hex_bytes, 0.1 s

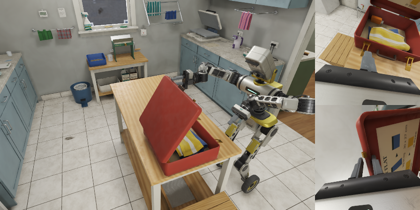R 93 534 1048, -94 -1 -34, -1 100 0, 26. L 461 781 955, -72 58 -39, -48 0 88, 0. Base. Camera 1818, 0 56 83, 100 1 0

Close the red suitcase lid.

7928018117FC7DE804C4D8057F480281A8007F1FFF7F08007DE
